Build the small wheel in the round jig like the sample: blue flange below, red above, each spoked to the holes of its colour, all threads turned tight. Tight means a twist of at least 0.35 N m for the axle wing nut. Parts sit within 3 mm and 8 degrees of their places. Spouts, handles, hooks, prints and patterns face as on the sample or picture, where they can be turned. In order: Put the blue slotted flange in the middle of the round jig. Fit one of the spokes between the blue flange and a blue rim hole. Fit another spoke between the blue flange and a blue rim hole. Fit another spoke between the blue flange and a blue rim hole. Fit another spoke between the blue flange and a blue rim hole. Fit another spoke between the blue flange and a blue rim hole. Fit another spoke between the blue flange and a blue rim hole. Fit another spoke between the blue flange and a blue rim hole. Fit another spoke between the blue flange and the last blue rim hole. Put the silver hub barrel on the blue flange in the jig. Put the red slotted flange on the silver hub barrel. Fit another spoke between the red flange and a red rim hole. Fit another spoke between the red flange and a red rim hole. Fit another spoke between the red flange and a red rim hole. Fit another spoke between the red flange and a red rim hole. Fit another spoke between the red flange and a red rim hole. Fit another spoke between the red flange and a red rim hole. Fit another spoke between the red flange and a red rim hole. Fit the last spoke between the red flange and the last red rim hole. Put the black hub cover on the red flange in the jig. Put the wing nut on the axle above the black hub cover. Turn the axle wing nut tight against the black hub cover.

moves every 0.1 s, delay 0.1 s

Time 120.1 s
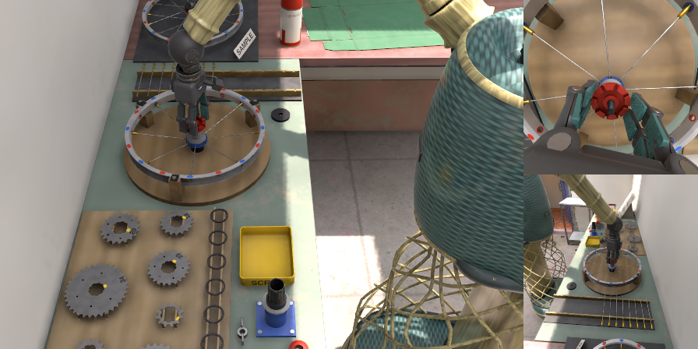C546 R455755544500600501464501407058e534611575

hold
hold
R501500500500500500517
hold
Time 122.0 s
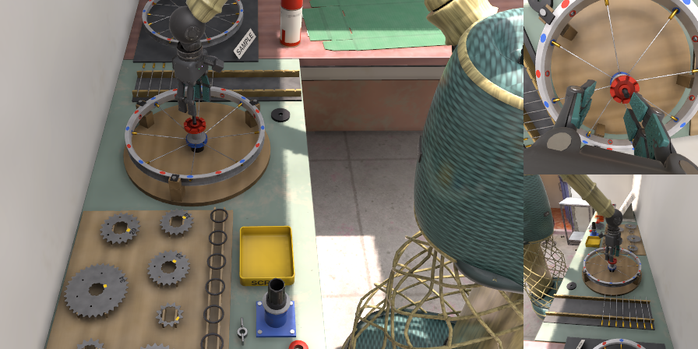C546 R456743555499600501447501415060e543605581

R503508541500521500500
R503509541500521500493
R504510541500521500500e503506512
R504511542500521500493e503507512
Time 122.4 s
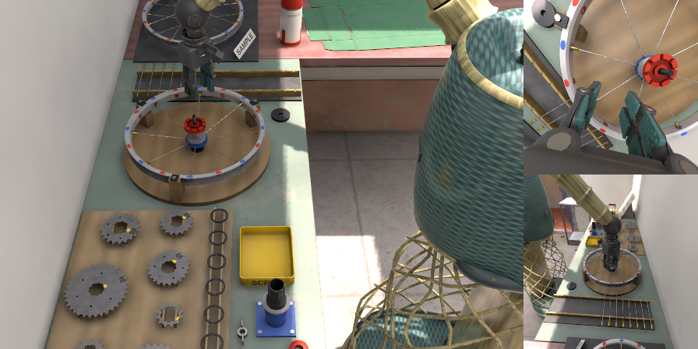C546 R458746574500600500422500437044e545606586

R504512542500521500500e502507510
R504511541501521500493e501507509
R504510541501520500500
R504511541501520500494
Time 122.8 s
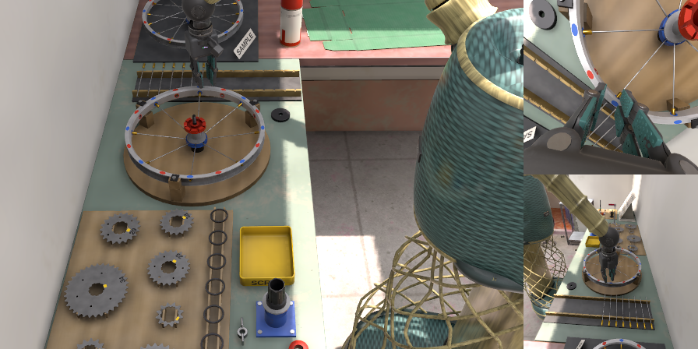C546 R459751590500600501408500461028e546609589

R504514539501520500500
R503518536501518500497
R502523529500515500500e494517511
R502526522500511500500e493519510
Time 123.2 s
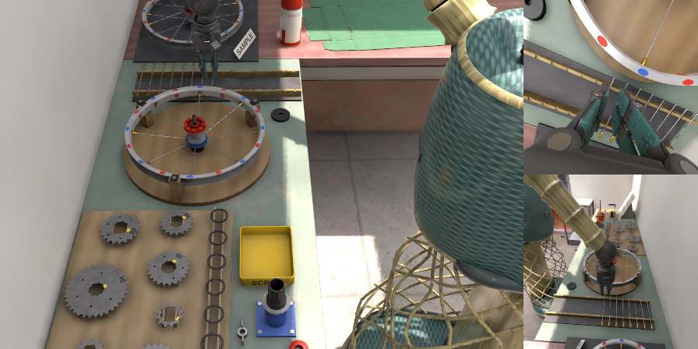C546 R460758607500600501401500489017e545613593

R502526513501507501500e491517505
R501522505501503501500
R500514501
R500507499
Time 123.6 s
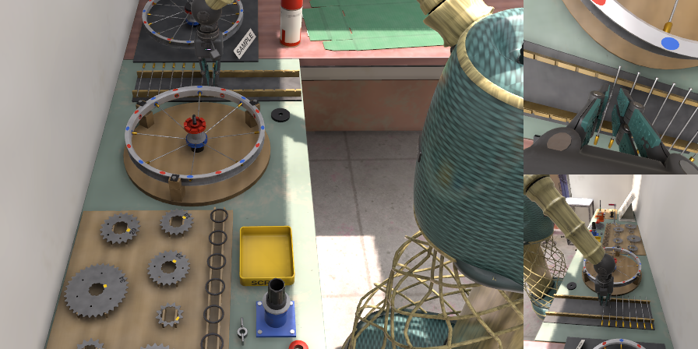C546 R461769612499600501400499498017e541622597

R501502499500500500500
hold
R500500500
hold
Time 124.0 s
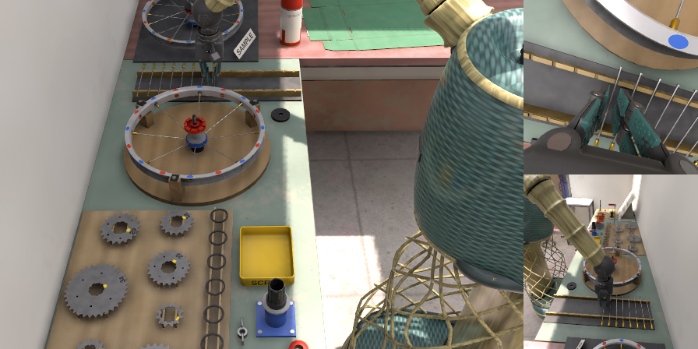C546 R461770612499600501400499498017e540623597

hold
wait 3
R500499498
hold
R501499499
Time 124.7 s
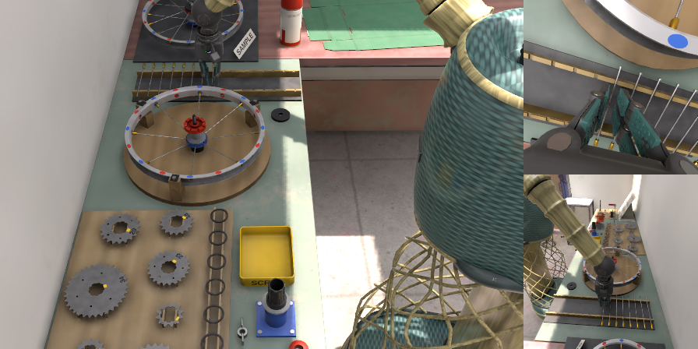C546 R461770612499600501400500498017e540622596

hold
hold
R500503500
R500506501
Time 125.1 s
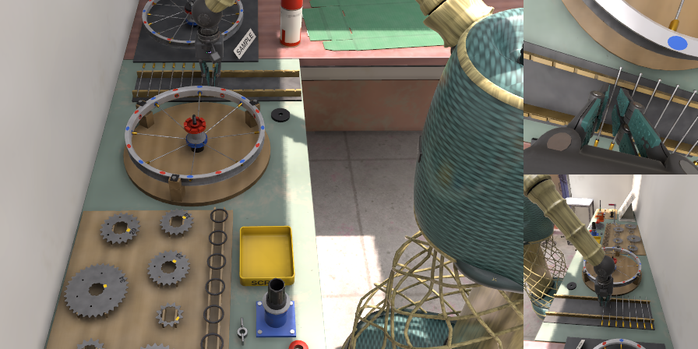C546 R461770612499600501400499498017e540623596

R500507501
R500506501
R501503500
hold
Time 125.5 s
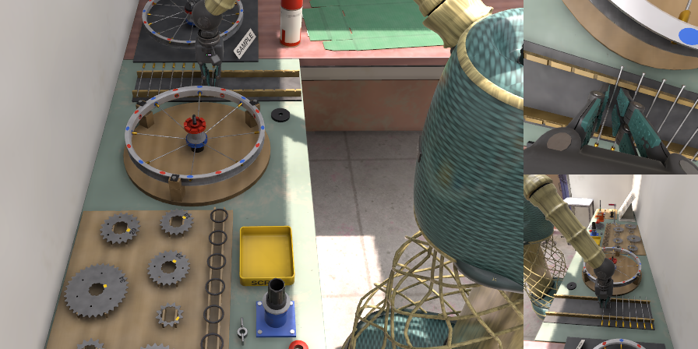C546 R461773613500600501400500498017e539624597

R500499499
R500499499500500500484
hold
hold
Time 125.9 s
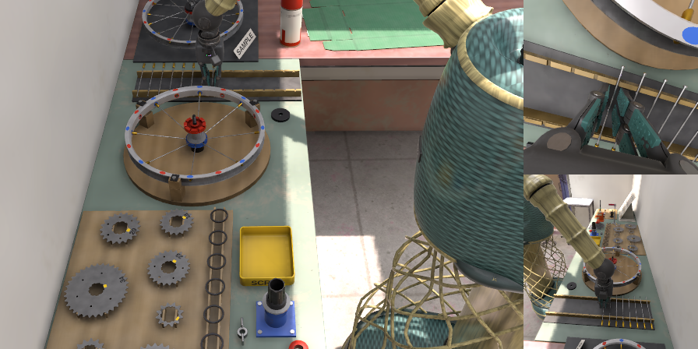C546 R461773612500600501400500498007e539625597

hold
hold
hold
R500496499
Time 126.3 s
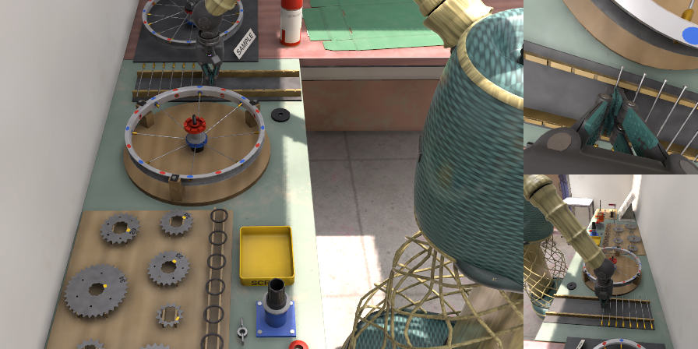C546 R461773612500600501400500498001e539625597

R500490499
R500479498
R499469495500499500500
R498462488499497500500e515479498
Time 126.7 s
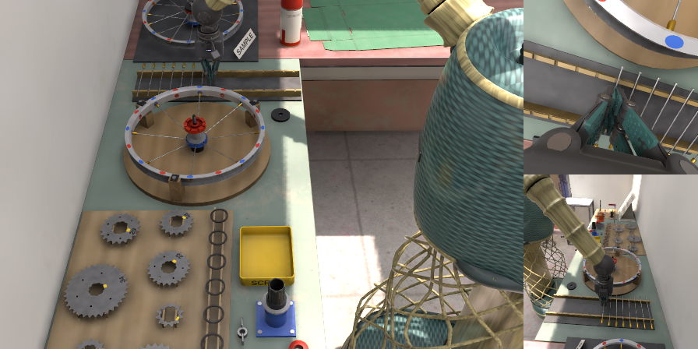C546 R461765612499600501400499497001e542619596

R497460480497495499500e516480500
R495464471496493499500e513483499
R492471463495491499500
R491479456494489499500
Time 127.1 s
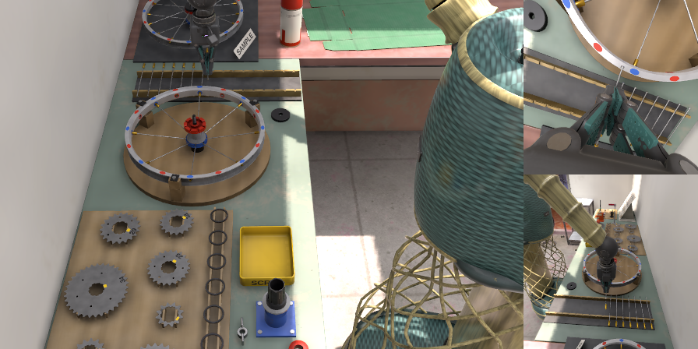C546 R459749600500600496401500487001e548611595

R491484451493487499500
R491488450492487498500e496504500
R491490450492487498500e493507500
R491494451493488498500e490509497
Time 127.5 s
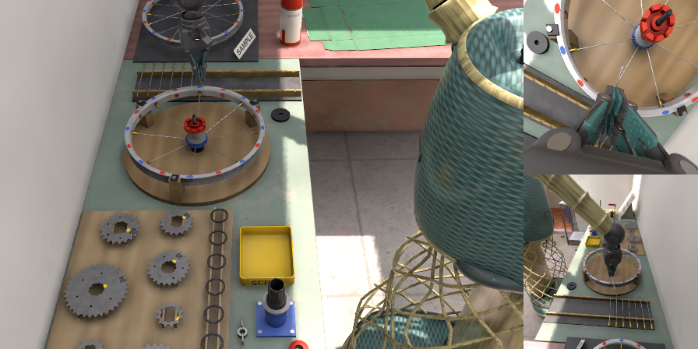C546 R455744578505599486405500468001e546611593

R492499454493489497500
R493508462494490498500
R494517471496492498500
R496522482497495499500
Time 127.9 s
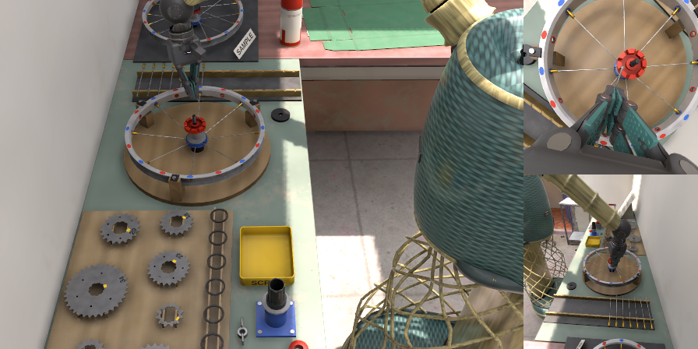C546 R452747561511597479411501454001e539617590

R498522491
R500516497
R501508499
R501503499
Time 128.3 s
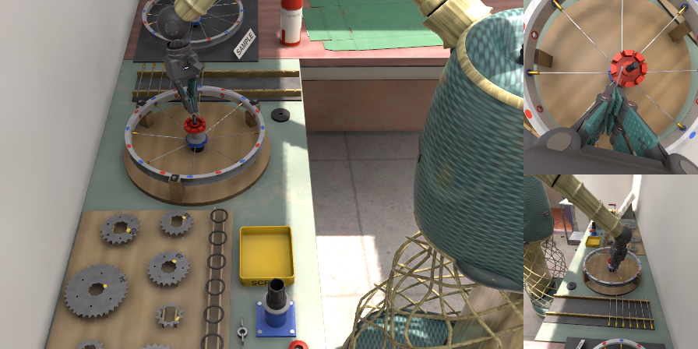C546 R451754559512597478412500452001e536621589

hold
R500500500
hold
hold
hold
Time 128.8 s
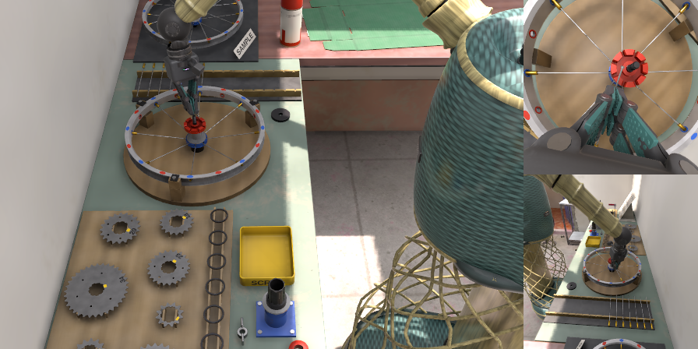C546 R451754559512597478412500453001e536621589

hold
R499501501501500500500
R497502502501501500500
R496503503501502500500
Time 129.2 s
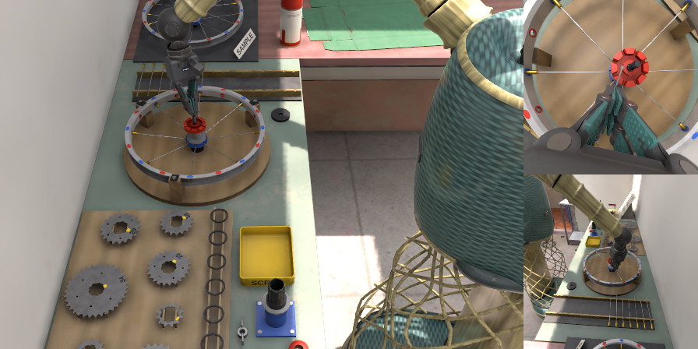C546 R451755559512597479412500453001e535622589

R496503503502502501500
R496502501502503501500e499501499
R496501500502504501500e498501499
R496503500502504501500e497499495
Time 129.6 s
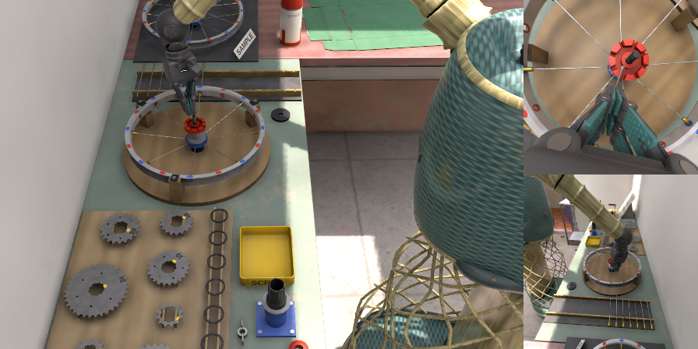C546 R449756561510598481410501457001e534622588

R497504500503503502500
R499505500503501502500
R500504500503500501500
R500500500500500500500
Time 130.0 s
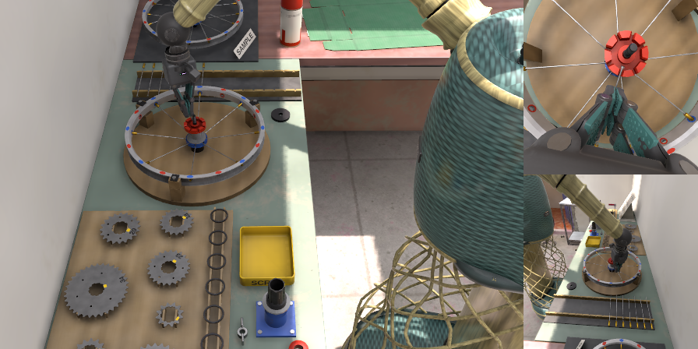C546 R448758561507599485409500459001e533621585

R500498499
hold
hold
hold
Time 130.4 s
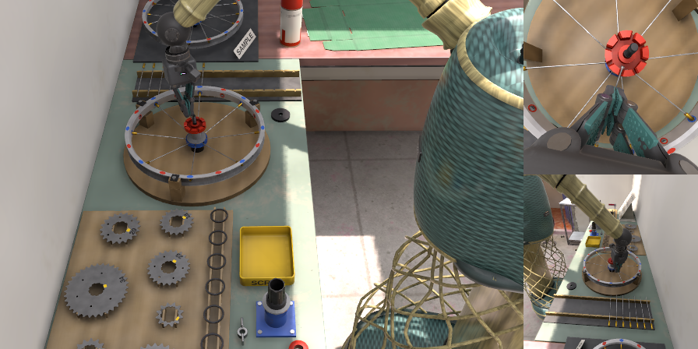C546 R448758561507598484409500459001e533621585

hold
hold
R500498501499500499500
R500496501497500499500
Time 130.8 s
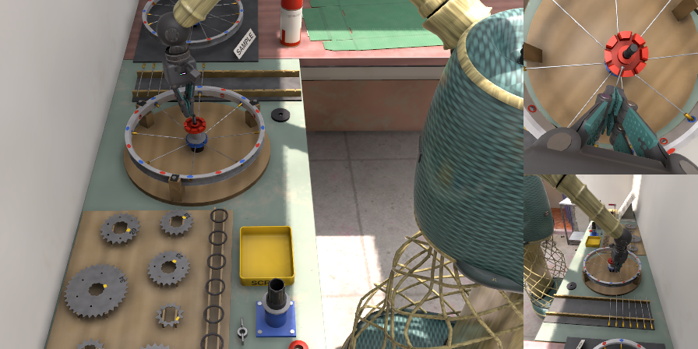C546 R448757561508598483409500459001e533621586

R500496500497500499500
R500498499
R501501497501500500500
R501503497503500501500
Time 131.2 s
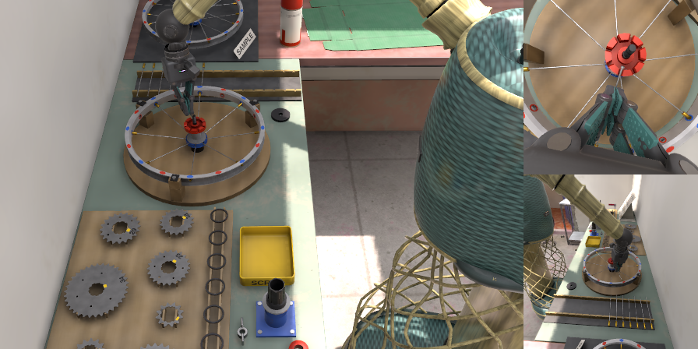C546 R448757561509598481409500460001e534622587

R500503498504500502500
R500503500503500501500
R500503500502500501500
hold
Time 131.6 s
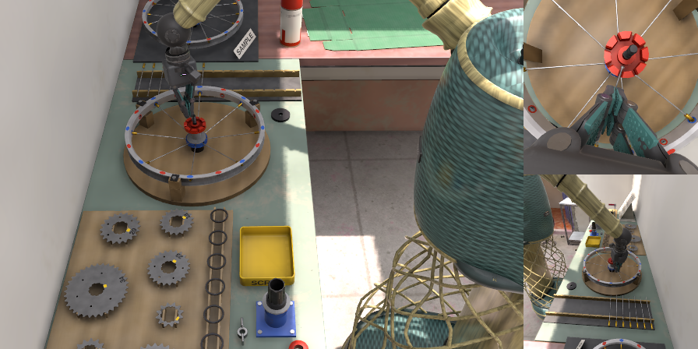C546 R448758560506599485409500460001e533620584

hold
hold
hold
hold
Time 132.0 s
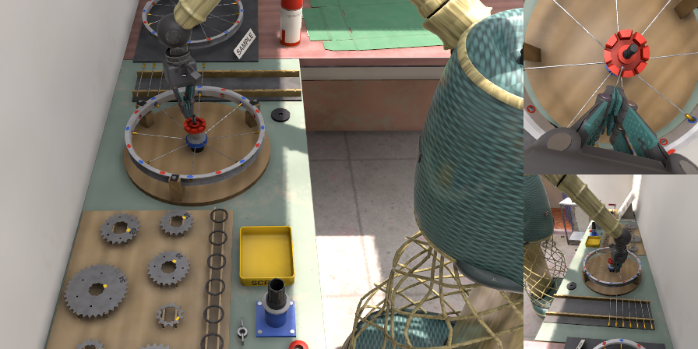C546 R448758560506599485409500459001e533620584

R501500500501500500511
hold
R500500499500500500500
hold
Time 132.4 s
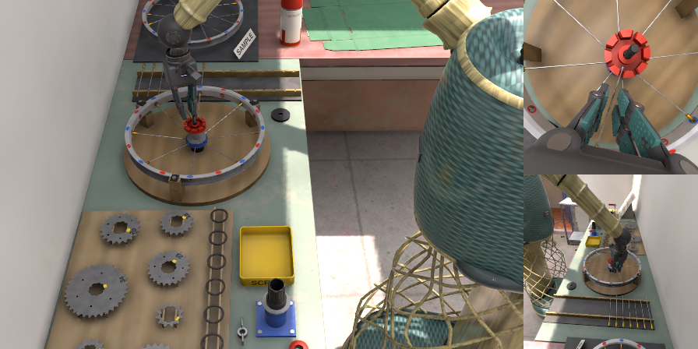C546 R448758560506599486409500459017e533620583

hold
hold
hold
R500495499
R500490501
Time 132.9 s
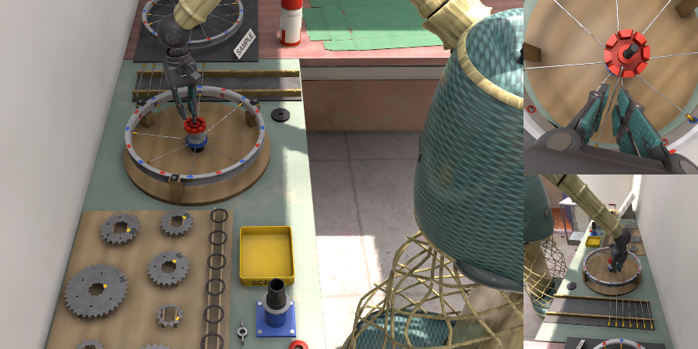C546 R448758560506599486409500459017e533620583

R501483506501501500500
R502478513501503500500
R503479525502506501500e515488508
R504486536503508501500e515490510
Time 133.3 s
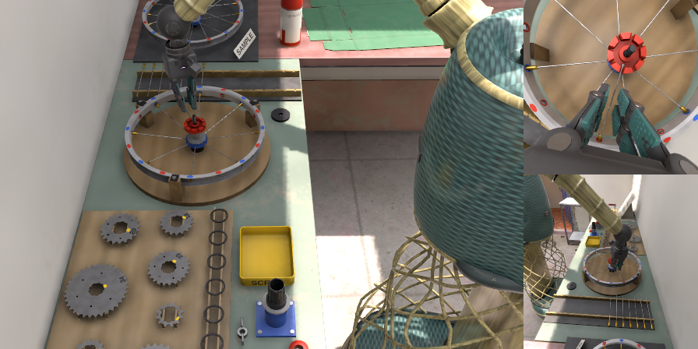C546 R448750565505599487407500463017e538615585

R504497545504510501500e511495510
R504506550505511501500e507500510
R505511552505512501500e504503509
R505512551505511501500e502505508
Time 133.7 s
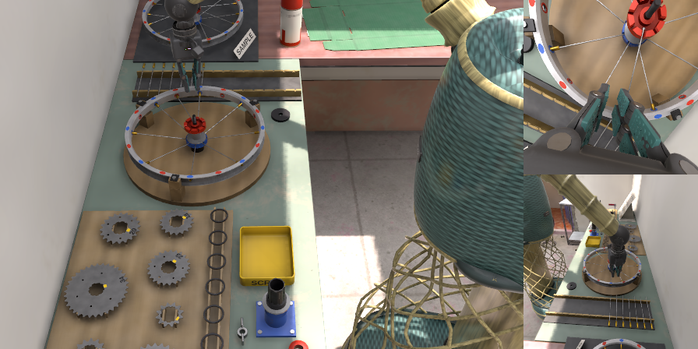C546 R450750585502600492403500477017e541614590

R505515548506511501500e500508508
R505519543505510501500e497511506
R504524535504508501500e493514505
R502527525504506500500e491517504
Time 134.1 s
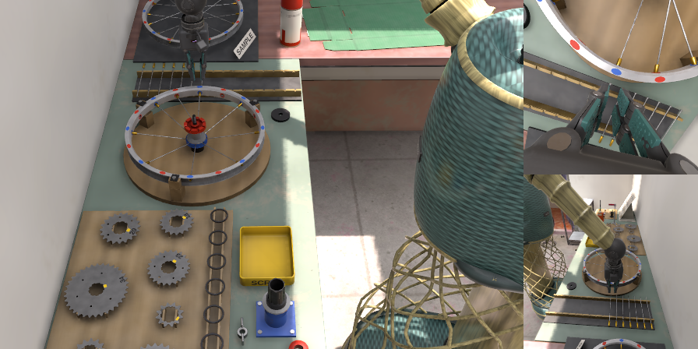C546 R452757606500600499400500493017e540619593

R501527515e489517502
R501523507501502500500
R501515502
R501508499
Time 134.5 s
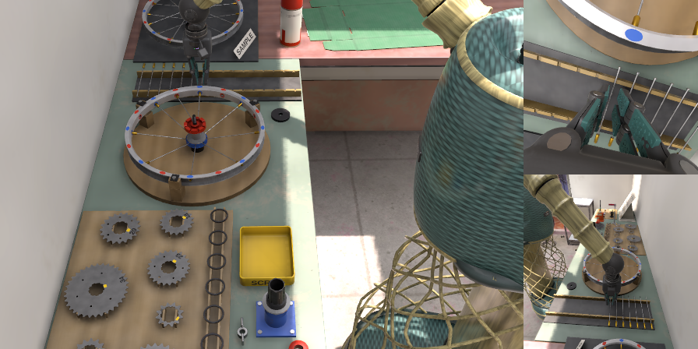C546 R453769612500600501400500498017e536626594

R500503499
hold
hold
hold
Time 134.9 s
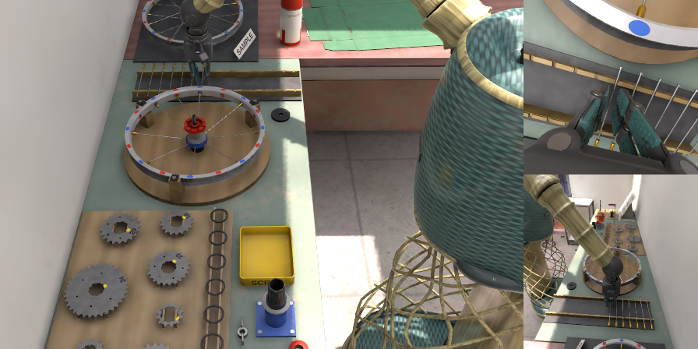C546 R453770612500600501400500498017e536626594

hold
R500503499
R500506500
R500507501
R499506501500499501500
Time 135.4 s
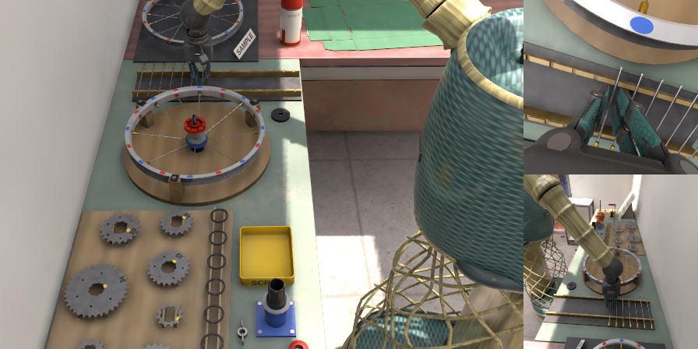C546 R453772612500600501400500498017e535628594

hold
R501501499
hold
R500499499501500500483
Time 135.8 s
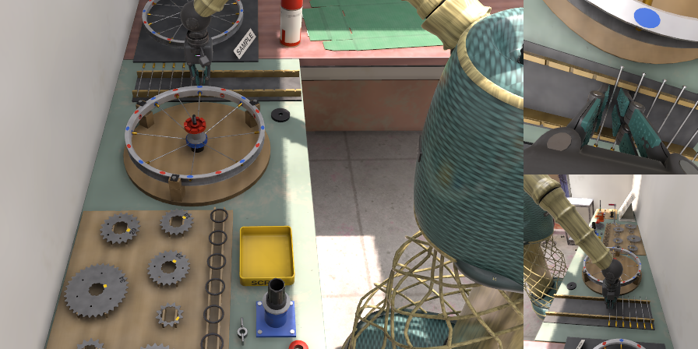C546 R453773612499600501400499497017e535629595

hold
hold
hold
hold
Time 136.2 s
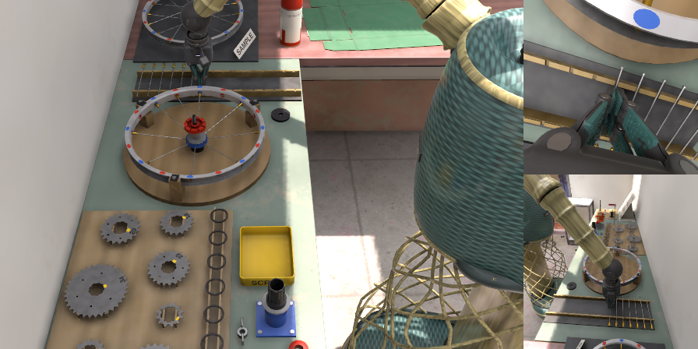C546 R453773612499600502400499497001e535628594

hold
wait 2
R501495499
R500489499
R500478497499499500500
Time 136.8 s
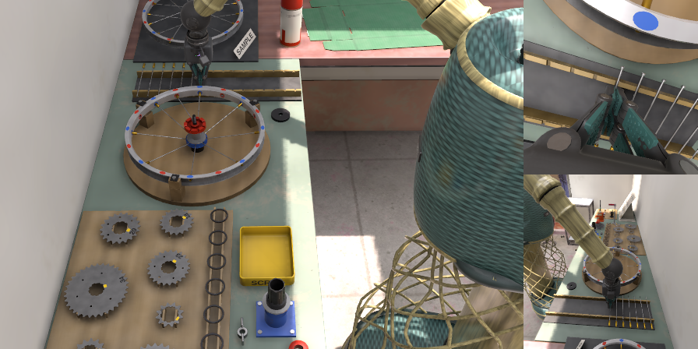C546 R453772612499600502400499497001e535628594

R499468494499497500500e513483502
R498462487499493500500e515480501
R497461480498488499500
R494467470496483499500
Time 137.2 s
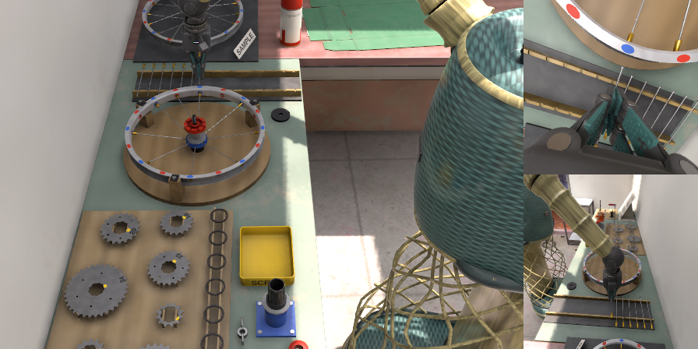C546 R452756607499600500401499487001e542618594

R492477463495479498500
R492487460495476498500
R492493458495475498500e496507502
R492495457495475497500e493510501
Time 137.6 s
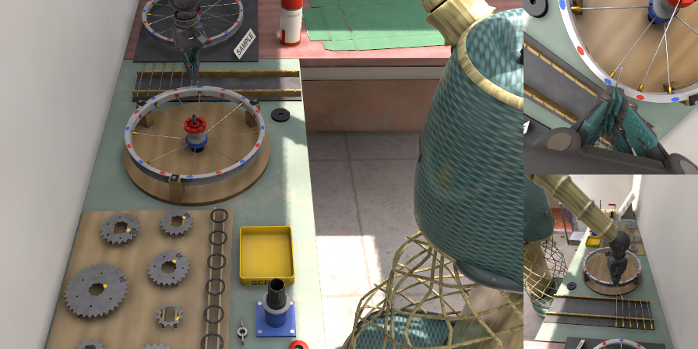C546 R448749590504600493412500453001e542617594

R492494457495475497500
R492494457495475497500
R492495457496474496500
R492495458497475496500
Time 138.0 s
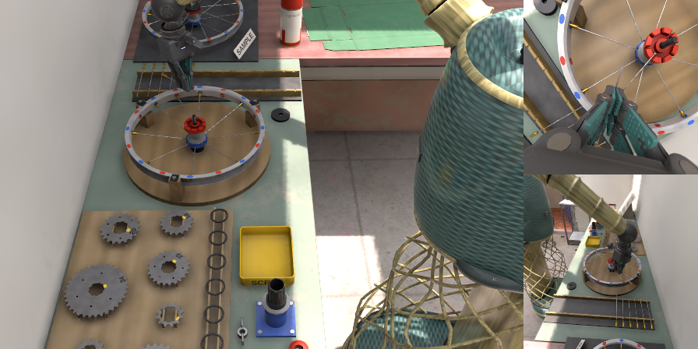C546 R445746571513599490436500423001e537621590

R493497459497476496500e482512486
R493503463497478496500
R495511469498482496500
R496516479499487497500
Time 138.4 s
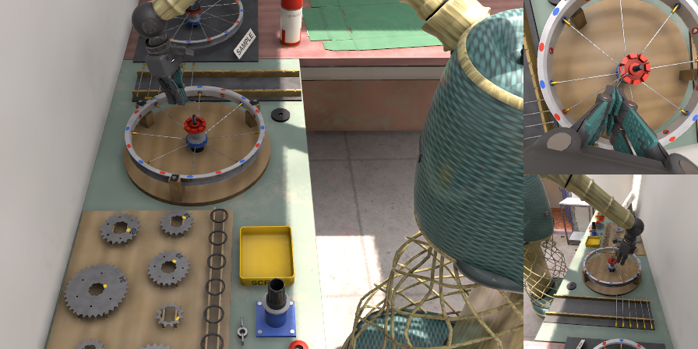C546 R442748555522597492465501406001e528627583

R498518487499492499500
R499514494
R500508499500499500500
R500503500
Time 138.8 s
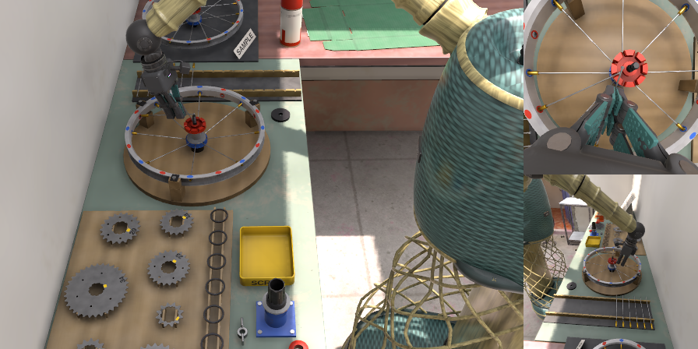C546 R442754552524597493472500404001e525631581

hold
hold
hold
hold
R499500500500501501500
